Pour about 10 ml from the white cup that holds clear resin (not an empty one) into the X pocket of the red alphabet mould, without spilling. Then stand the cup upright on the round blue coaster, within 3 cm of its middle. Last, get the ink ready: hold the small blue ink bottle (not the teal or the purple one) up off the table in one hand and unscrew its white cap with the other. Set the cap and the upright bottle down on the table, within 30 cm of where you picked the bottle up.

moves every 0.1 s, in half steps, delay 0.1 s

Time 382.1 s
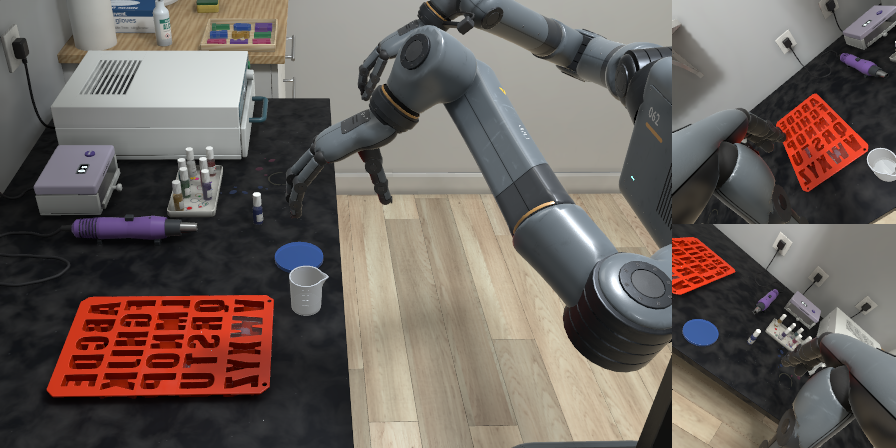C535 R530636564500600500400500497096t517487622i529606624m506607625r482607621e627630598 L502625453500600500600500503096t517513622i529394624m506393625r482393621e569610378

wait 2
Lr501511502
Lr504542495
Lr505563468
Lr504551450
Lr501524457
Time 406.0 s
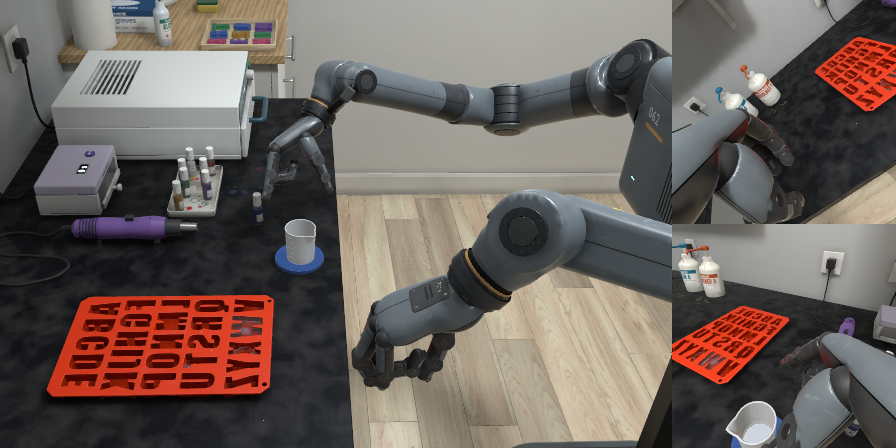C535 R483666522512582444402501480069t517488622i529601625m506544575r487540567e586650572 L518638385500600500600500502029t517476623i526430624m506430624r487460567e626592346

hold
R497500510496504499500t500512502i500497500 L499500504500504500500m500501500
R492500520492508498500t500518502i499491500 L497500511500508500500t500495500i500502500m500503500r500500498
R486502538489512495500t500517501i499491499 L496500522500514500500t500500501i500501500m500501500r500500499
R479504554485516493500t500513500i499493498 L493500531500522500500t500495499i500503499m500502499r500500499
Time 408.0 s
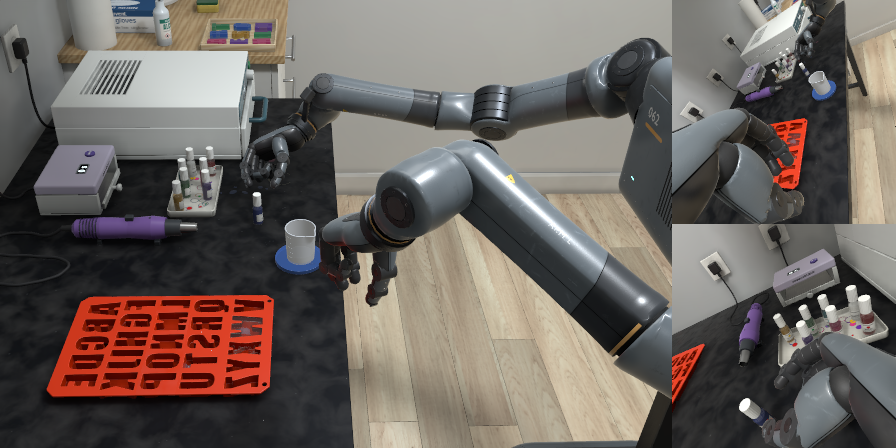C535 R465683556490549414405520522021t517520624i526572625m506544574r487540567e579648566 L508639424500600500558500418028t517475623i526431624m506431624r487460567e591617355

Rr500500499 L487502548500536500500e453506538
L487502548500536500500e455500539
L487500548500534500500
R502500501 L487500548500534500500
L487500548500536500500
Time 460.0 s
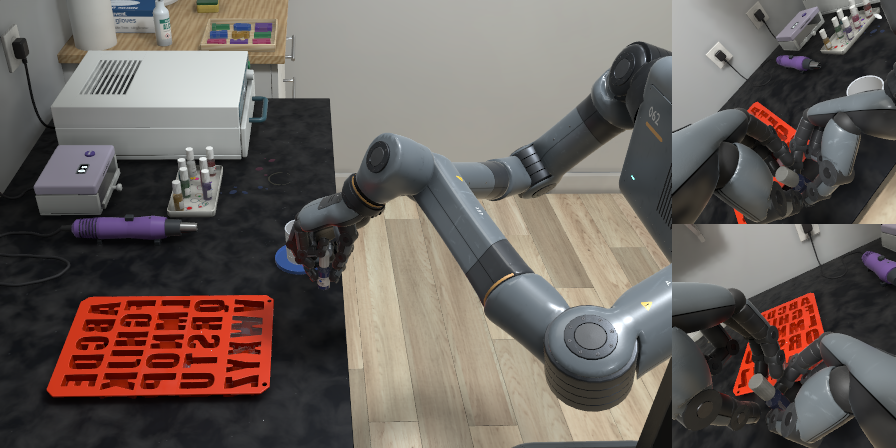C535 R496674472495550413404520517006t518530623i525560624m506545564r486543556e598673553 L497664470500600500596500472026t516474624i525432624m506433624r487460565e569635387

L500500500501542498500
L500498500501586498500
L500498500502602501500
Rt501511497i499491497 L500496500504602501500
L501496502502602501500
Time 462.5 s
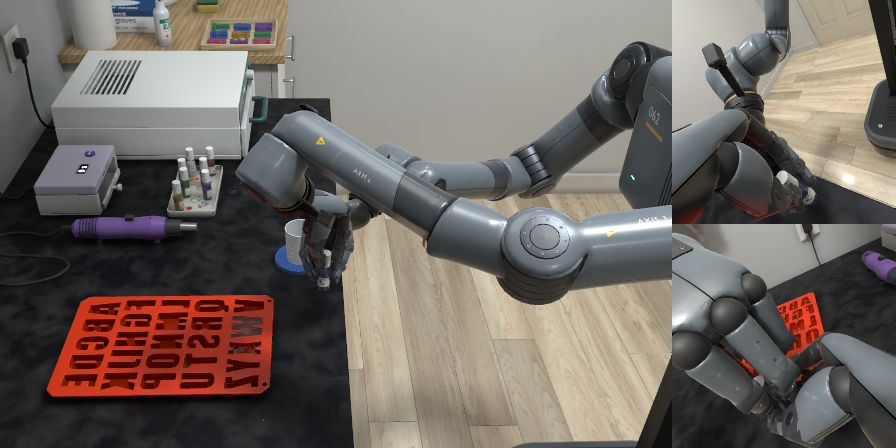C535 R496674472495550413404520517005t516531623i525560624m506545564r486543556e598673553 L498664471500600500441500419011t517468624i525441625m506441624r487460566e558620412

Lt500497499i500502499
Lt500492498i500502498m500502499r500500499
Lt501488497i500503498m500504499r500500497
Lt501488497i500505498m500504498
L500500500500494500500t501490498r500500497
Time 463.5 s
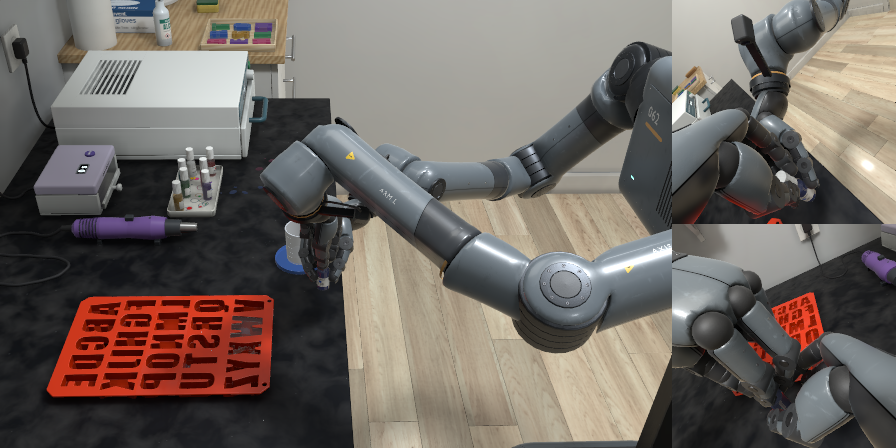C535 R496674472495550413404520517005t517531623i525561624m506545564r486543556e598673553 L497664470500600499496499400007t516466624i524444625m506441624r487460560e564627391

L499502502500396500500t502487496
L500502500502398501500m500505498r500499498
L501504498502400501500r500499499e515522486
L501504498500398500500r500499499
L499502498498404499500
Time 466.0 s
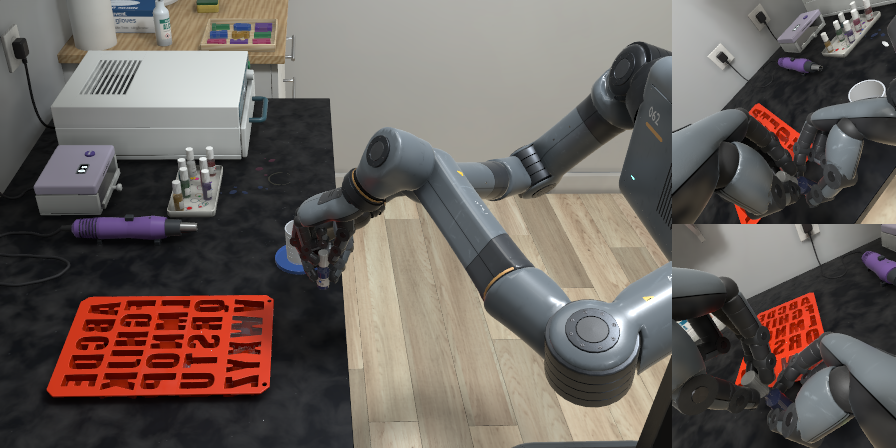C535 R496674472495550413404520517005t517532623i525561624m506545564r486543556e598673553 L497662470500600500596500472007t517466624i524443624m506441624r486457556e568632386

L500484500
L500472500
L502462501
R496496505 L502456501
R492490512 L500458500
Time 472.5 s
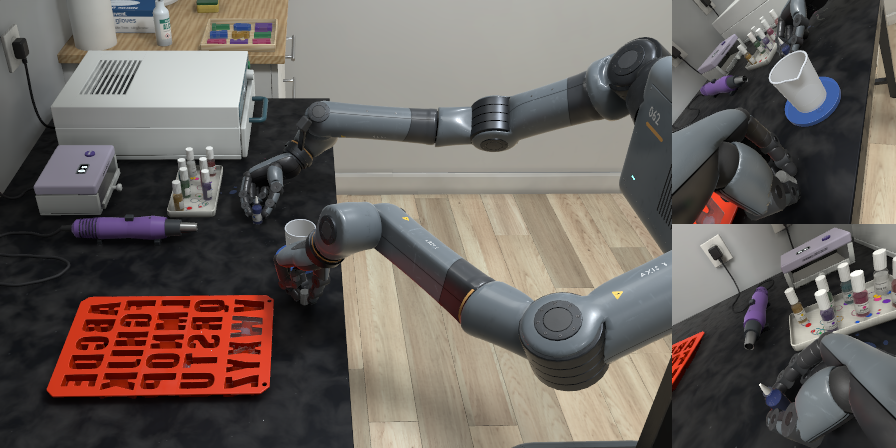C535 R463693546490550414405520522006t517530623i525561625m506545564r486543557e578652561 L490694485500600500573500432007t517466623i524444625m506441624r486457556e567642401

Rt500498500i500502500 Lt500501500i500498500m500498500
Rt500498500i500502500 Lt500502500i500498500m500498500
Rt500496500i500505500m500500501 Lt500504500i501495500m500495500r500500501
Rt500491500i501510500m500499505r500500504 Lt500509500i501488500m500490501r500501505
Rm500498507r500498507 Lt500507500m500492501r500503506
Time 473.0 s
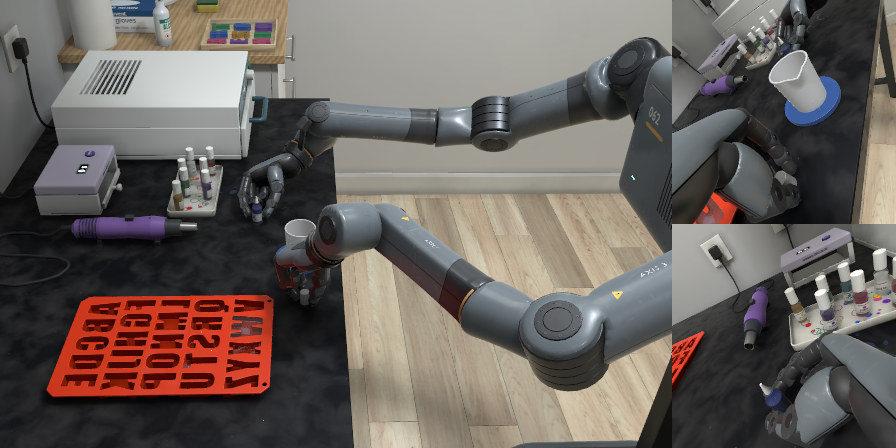C535 R463693546490550414405520522012t517526624i525566625m506545564r486543557e578652561 L490694485500600500573500432016t517470624i525439625m506437624r486457556e567642401

Rm500499507r501496508 Lr500502507
Rm500500506r500498509 Li500498500r500501506
Rr500499507
Rr500501506
R501500504m500500501r500501505 L500494500
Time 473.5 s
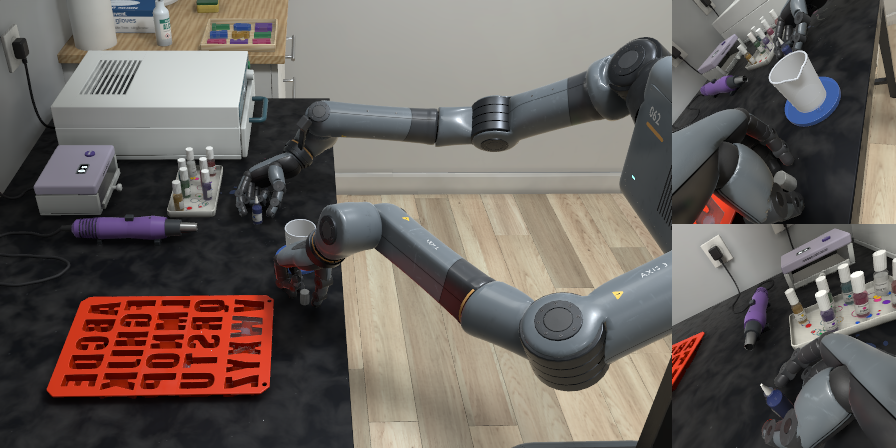C535 R463692546490550414405519523022t517520624i526573625m506543573r487539567e578652561 L490694485500600500573500432030t517476624i526430625m506430625r487459565e567642401

R501496511m500500501 L500484500
R502486521 L500466500r500501501
R503476532r500501502 L501450498
R505462539r500501496 L507434492
R506452542r500500495 L513424483
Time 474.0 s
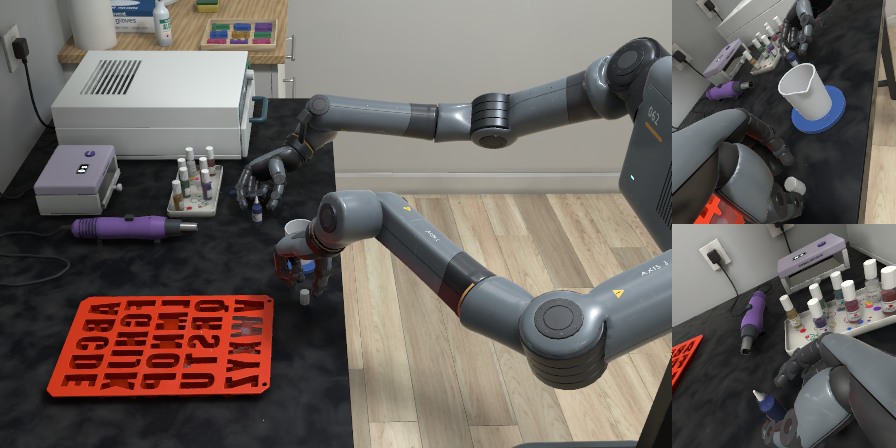C535 R463690550490550414405520522023t517519624i526573625m506544575r487540572e578650563 L490687485500600500573500432030t517476624i526430625m506430625r487460567e566640399

R505444539r500500495 L522422475
R504442537 L526426470
R503446530 L524436470
R503454524 L521446473
R503466518 L516460482
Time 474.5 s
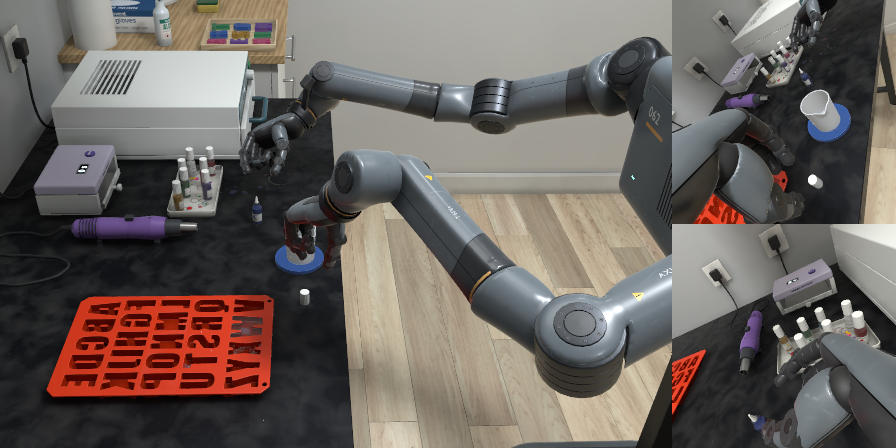C535 R465676560490550414404520522023t517519624i526573625m506544575r487540567e578645568 L495668478500600500573500432030t517476624i526430625m506430625r487460567e567634390

R501480511 L510476488e500482485
R500490506 L504490495e500488492
hold
L500500500
hold
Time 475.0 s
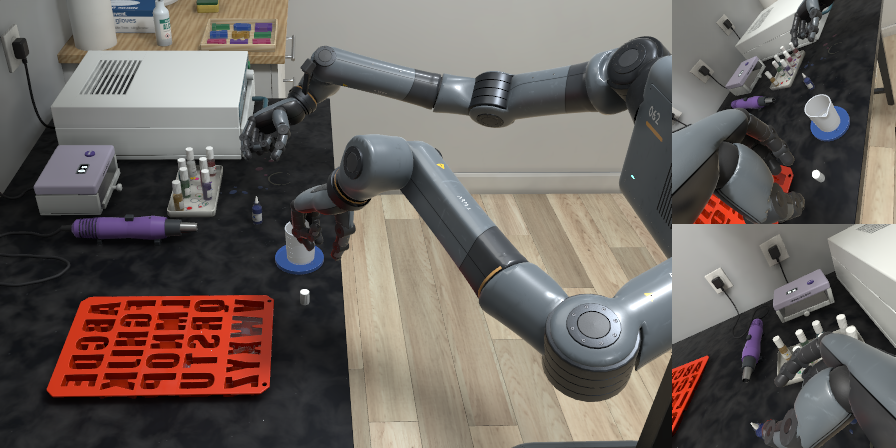C535 R465670563490550414404519522023t517519624i526573625m506544575r487540567e578643569 L497662475500600500573500432030t517476624i526430625m506430625r487460567e567631387

hold
hold
hold
R501502498
hold
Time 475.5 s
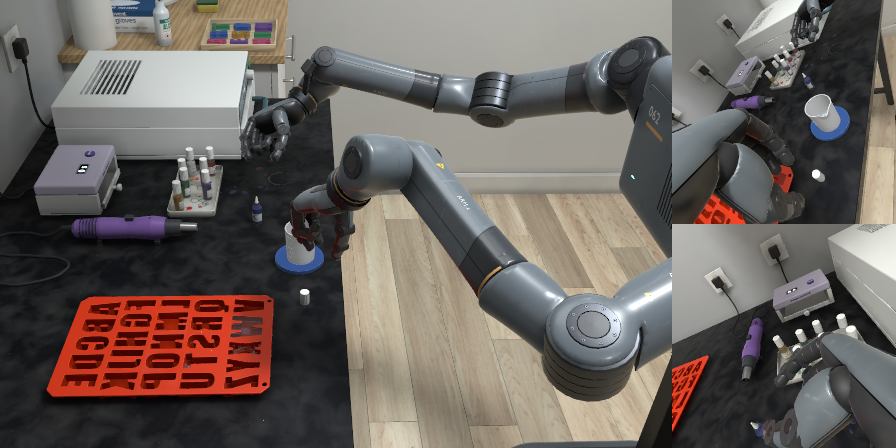C535 R465670563490550414404520522023t517519624i526573625m506544575r487540567e578643569 L497662475500600500573500432030t517476624i526430625m506430625r487460567e567630387

hold
hold
hold
hold
hold
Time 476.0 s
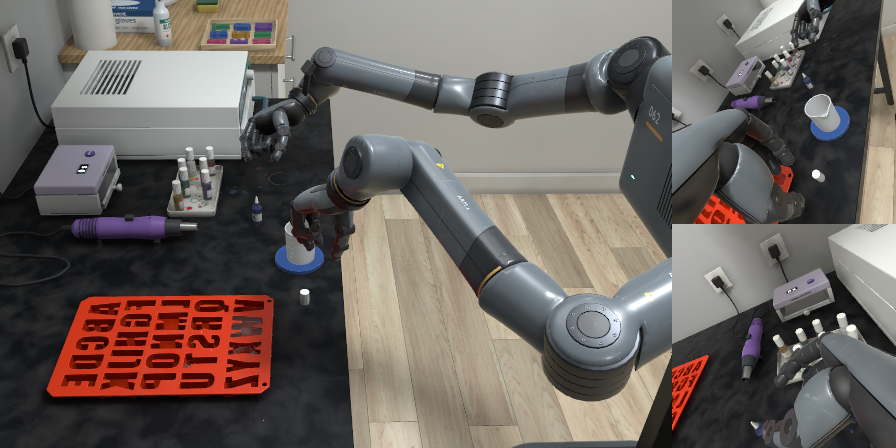C535 R465671563490550414404520522023t517519624i526573625m506544575r487540567e578643569 L497662475500600500573500432030t517476624i526430625m506430625r487460567e567630387

hold
hold
hold
hold
hold
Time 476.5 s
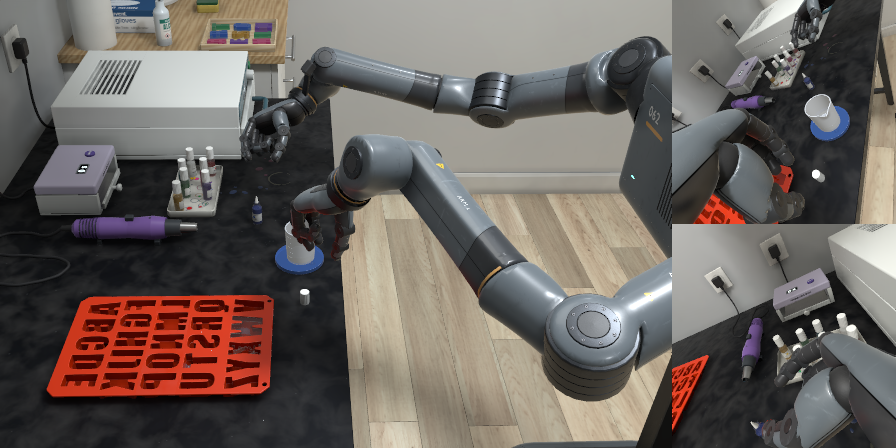C535 R465671563490550414404520522023t517519624i526573625m506544575r487540567e578643569 L497662475500600500573500432030t517476624i526430625m506430625r487460567e567630387

hold
R500500500
hold
hold
hold
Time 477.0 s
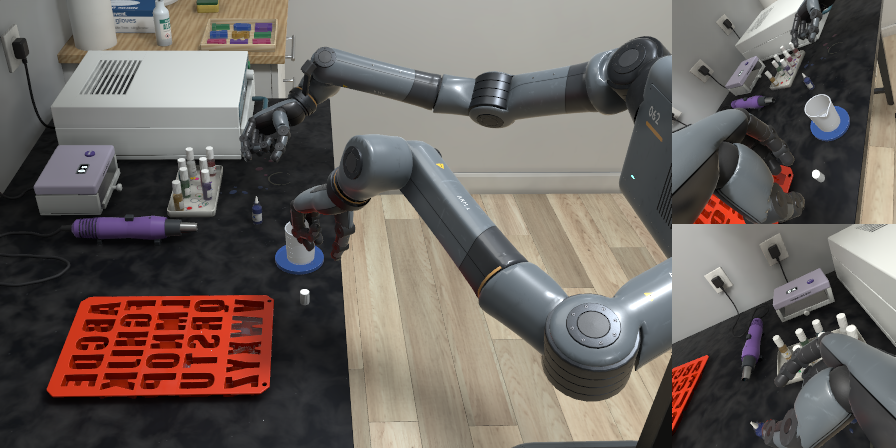C535 R465671563490550414404520522023t517519624i526573625m506544575r487540567e578643569 L497662475500600500573500432030t517476624i526430625m506430625r487460567e567630387

hold
hold
hold
hold
hold
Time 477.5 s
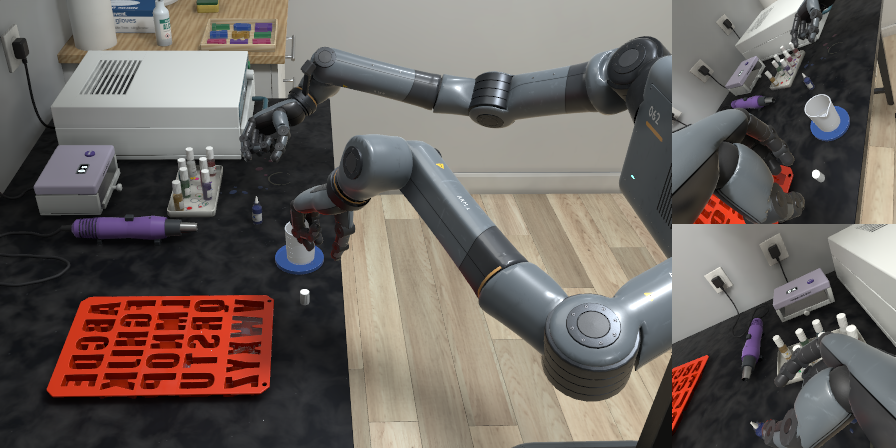C535 R465671563490550414404520522023t517519624i526573625m506544575r487540567e578643569 L497662475500600500573500432030t517476624i526430625m506430625r487460567e567630387

done
